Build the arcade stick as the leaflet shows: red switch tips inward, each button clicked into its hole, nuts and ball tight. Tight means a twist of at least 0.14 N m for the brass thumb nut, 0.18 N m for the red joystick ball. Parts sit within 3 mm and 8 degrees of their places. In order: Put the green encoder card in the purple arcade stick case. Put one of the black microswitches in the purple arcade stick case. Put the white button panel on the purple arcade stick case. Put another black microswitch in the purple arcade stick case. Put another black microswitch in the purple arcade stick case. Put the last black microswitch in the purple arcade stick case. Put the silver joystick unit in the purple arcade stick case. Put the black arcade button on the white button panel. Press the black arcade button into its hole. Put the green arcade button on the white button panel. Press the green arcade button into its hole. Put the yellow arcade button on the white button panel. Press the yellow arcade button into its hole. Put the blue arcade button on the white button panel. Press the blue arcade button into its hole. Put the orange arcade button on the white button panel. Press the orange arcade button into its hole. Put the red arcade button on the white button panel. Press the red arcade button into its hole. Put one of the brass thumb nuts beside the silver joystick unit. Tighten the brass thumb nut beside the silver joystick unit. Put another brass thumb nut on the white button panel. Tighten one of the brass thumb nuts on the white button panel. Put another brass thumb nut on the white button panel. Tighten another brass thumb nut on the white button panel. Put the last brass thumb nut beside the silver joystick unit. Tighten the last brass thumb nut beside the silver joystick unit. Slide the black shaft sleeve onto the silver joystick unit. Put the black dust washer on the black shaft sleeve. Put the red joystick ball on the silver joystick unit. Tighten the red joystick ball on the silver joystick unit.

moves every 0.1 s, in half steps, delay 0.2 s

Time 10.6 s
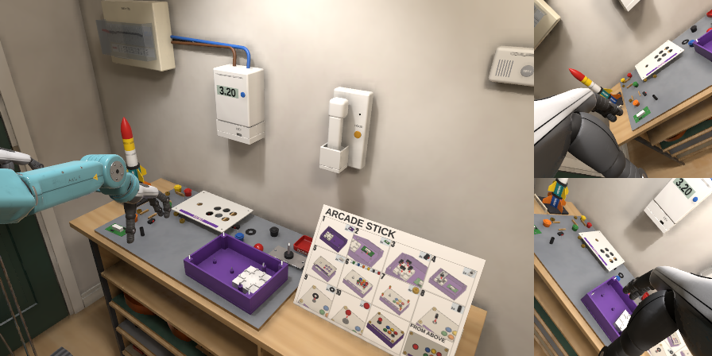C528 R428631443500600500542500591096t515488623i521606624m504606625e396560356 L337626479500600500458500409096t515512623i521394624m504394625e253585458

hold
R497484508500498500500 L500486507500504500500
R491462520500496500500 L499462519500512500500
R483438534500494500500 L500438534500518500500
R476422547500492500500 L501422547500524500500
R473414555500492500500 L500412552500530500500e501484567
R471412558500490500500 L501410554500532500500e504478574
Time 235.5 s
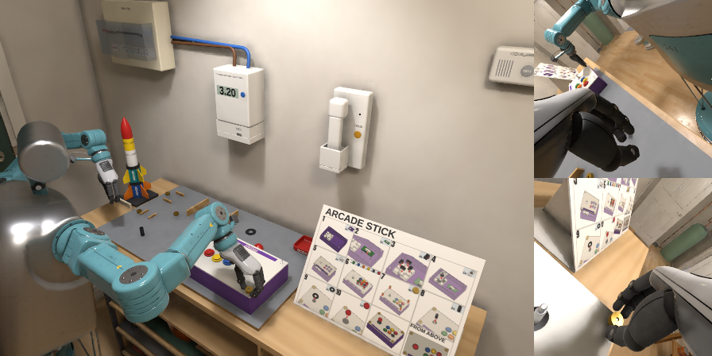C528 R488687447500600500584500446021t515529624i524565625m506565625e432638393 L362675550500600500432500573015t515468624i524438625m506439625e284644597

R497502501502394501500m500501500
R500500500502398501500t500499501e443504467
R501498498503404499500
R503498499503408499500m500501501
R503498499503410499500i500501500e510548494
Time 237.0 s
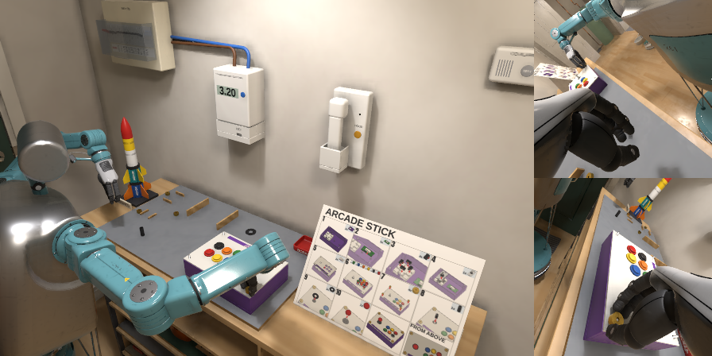C528 R488687447501600501439499579017t515531625i524564625m506563625e445652404 L361675550500600500432500573015t515468624i524438625m506439625e284644597

R498502499496516500500t500508498i500500499m500498499
R500502500496568500500t501514496i499497499m500496498
R501500498498598499500t501514496m500495498e440494427
R498500499500608500500t502514496i499496499m499494497
R498500499502610501500i499495498
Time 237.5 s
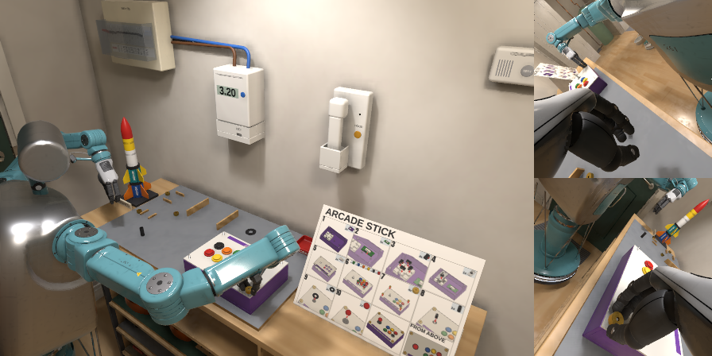C528 R488687447500600499444501583014t514532624i523562625m507561625e441651399 L362675550500600500432500573015t515468624i524438625m506439625e283644597

R497500501500610500500i499494498m499493497
R497500501501608498500t503512497
R498500499501608498500m500494498
R500500500503604499500
R499500502501596498500
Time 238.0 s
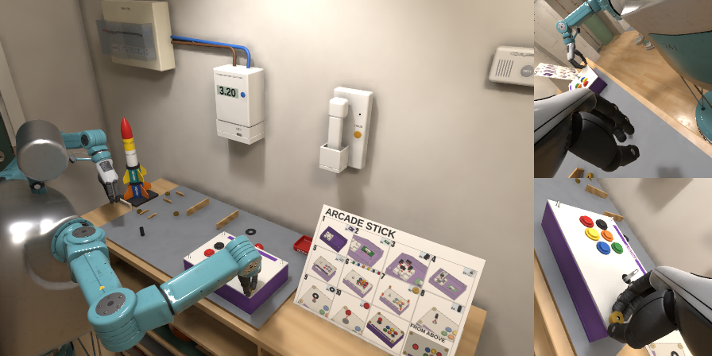C528 R488687447500600499539501592013t515533624i523562625m505560624e421646384 L361675550500600500432500573015t515468624i524438625m506439625e283643596

R499500502501590498500t501511497i500495499m500496499
R499500502501590498500t501510497i500496499
R499500502501590498500t501509498e520480518
R502500501500596500500t501508498
R502500501500602500500t501507498m500496498
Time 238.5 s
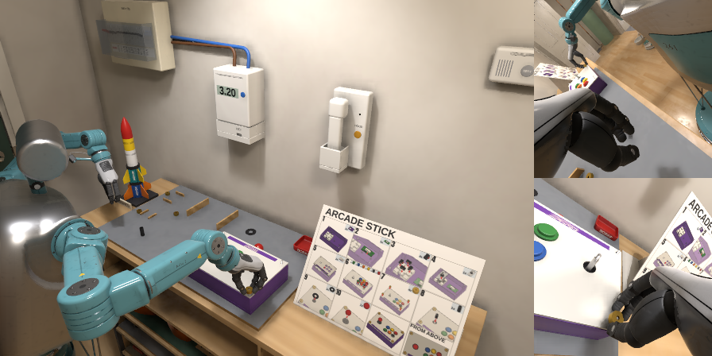C528 R488687447500600499596501529013t515533624i524562625m506560625e418635384 L361675550500600500432500573015t515468624i524438625m506439625e283644597

R502500501501606498500t501507498i499497499m501497499
R502500501499606497500t501506498i499498499m500498499
R502500501498574499500t501503500i500499500m500499500
Rt501501500i500501500m499500500
R499500497499506502500t501500500i500502500m500501500
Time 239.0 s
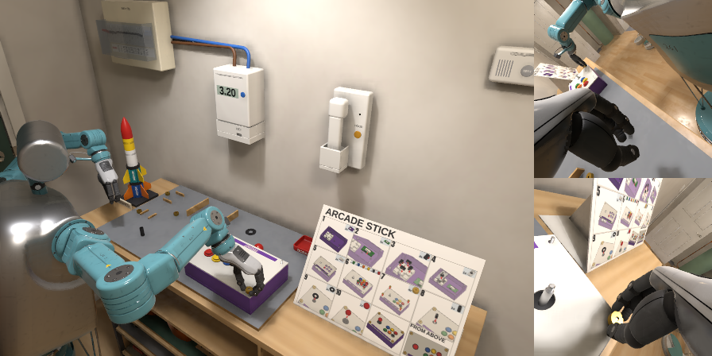C528 R488687447501600500579499439015t514531625i524562625m506560625e436639396 L362675550500600500432500573015t515468624i524438625m506439625e283644597

Rt501499500i500503500m500502500
R500502500t501499499i500503500m500503500
Rt501497499i500504500m500504500
Ri500501500
Rm500503500
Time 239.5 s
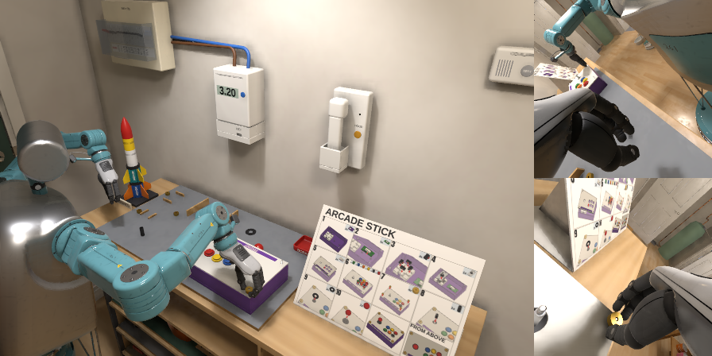C528 R488687447500600499578500437019t514529625i524565625m506563625e437640397 L361675550500600500432500573015t515468624i524438625m506439625e283644597

hold
Ri500500501
hold
Ri500501500m501501500
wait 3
R502500501500492500500
R502500501502456501500e465484473
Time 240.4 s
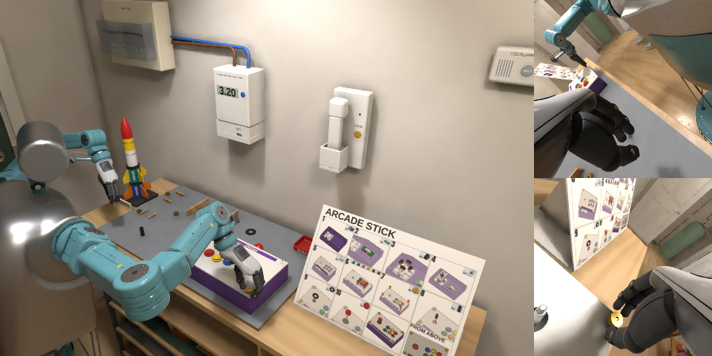C528 R488687447500600499578500437025t515527624i524567625m507567625e437640397 L361675550500600500432500573015t515468624i524438625m506439625e283644597

R500500500502420501500
R498500499502400501500
R497500501500396500500
R500498500503402499500e437500464
R500498500503406499500
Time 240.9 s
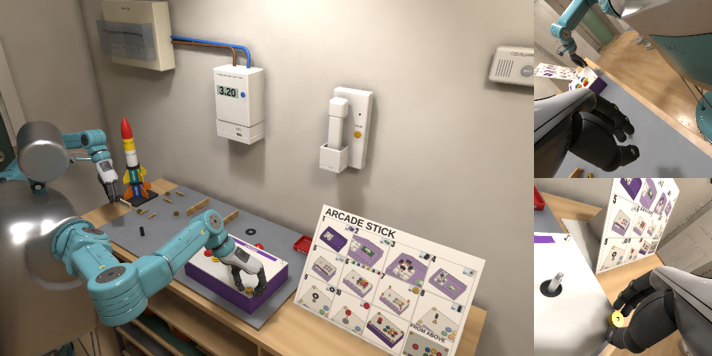C528 R488688447499600499600501491025t515527624i524567625m507567625e422634387 L361675550500600500432500573015t515468624i524438625m506439625e283644597

R500498500503408499500
R501498498503410499500e499538490
R501500498503408499500
R502500501500404500500
R502500501500402500500
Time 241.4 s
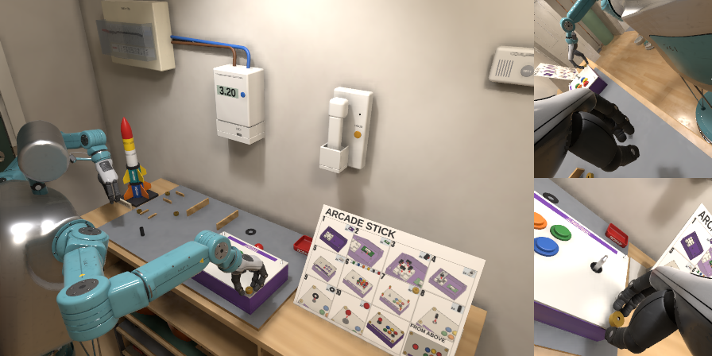C528 R488687447500600500572500570025t515527624i524567625m507567625e418641383 L361675550500600500432500573015t515468624i524438625m506439625e283644597

R500500500500398500500
R500500500500396500500
R499500502500396500500
R499502502498396499500
R500502500498396499500
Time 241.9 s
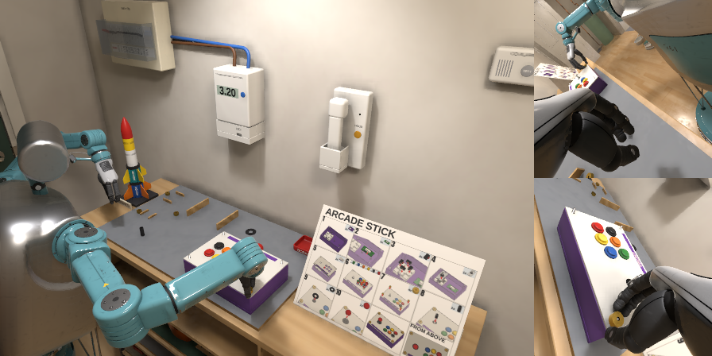C528 R488687447500600501488499599025t515527624i524567625m507567625e434649393 L361675550500600500432500573015t515468624i524438625m506439625e283644597

R500500500497406501500
R500502500497434501500
R500502500497460501500
R499502497497478501500
hold
